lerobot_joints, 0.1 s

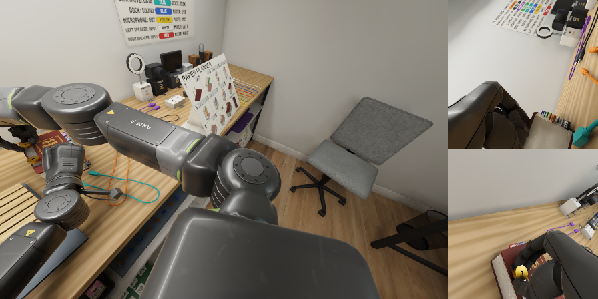R joints 101 13 -95 35 -121 94 -84, 702 -275 85, 1 1 -100, 26 -96 0, 15, tips 13 31 124, 24 60 125, 6 63 125, -10 42 56, -22 41 51. L joints 75 -9 -91 73 -28 -41 63, 565 -286 73, 82 -29 -49, -14 73 -67, 0, tips 21 -44 80, 17 -48 124, 6 -44 75, -10 -40 66, -22 -39 60. Torso joints 206. Base. Head -77 44. Camera 75 -81 473, 7 -70 -71, -97 -22 13
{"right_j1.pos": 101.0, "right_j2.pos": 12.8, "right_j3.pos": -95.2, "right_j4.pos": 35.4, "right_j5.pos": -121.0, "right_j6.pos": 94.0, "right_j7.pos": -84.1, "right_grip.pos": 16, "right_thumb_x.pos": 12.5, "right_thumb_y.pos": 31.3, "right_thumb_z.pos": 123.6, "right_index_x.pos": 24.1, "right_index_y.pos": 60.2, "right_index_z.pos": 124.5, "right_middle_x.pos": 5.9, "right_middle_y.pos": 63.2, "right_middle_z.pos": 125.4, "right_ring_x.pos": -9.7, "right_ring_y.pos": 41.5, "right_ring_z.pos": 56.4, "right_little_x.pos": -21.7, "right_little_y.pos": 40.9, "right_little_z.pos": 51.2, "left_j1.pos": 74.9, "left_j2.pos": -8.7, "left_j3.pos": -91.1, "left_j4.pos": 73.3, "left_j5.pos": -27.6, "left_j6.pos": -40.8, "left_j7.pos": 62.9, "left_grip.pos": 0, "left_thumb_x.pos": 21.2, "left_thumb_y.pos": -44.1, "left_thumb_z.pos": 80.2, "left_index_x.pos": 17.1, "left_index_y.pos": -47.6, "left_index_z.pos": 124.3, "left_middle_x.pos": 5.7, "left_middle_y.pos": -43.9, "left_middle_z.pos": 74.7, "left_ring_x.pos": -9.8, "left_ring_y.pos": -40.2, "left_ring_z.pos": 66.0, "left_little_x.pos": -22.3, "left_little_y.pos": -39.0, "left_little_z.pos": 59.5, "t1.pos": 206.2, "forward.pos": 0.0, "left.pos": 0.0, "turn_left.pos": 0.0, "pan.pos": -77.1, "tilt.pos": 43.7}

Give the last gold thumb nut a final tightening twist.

{"right_j1.pos": 101.0, "right_j2.pos": 12.7, "right_j3.pos": -95.2, "right_j4.pos": 35.0, "right_j5.pos": -120.9, "right_j6.pos": 93.9, "right_j7.pos": -84.5, "right_grip.pos": 18, "right_thumb_x.pos": 12.6, "right_thumb_y.pos": 30.3, "right_thumb_z.pos": 123.6, "right_index_x.pos": 24.1, "right_index_y.pos": 61.2, "right_index_z.pos": 124.5, "right_middle_x.pos": 5.9, "right_middle_y.pos": 65.3, "right_middle_z.pos": 125.5, "right_ring_x.pos": -9.7, "right_ring_y.pos": 40.5, "right_ring_z.pos": 56.5, "right_little_x.pos": -21.0, "right_little_y.pos": 40.2, "right_little_z.pos": 51.8, "left_j1.pos": 74.5, "left_j2.pos": -8.8, "left_j3.pos": -91.4, "left_j4.pos": 72.4, "left_j5.pos": -27.6, "left_j6.pos": -40.4, "left_j7.pos": 63.2, "left_grip.pos": 0, "left_thumb_x.pos": 20.5, "left_thumb_y.pos": -44.3, "left_thumb_z.pos": 80.0, "left_index_x.pos": 21.1, "left_index_y.pos": -32.2, "left_index_z.pos": 117.3, "left_middle_x.pos": 5.9, "left_middle_y.pos": -43.5, "left_middle_z.pos": 75.4, "left_ring_x.pos": -9.8, "left_ring_y.pos": -40.1, "left_ring_z.pos": 66.8, "left_little_x.pos": -22.4, "left_little_y.pos": -38.7, "left_little_z.pos": 59.2, "t1.pos": 205.7, "forward.pos": 0.1, "left.pos": 0.0, "turn_left.pos": 0.0, "pan.pos": -77.1, "tilt.pos": 43.7}
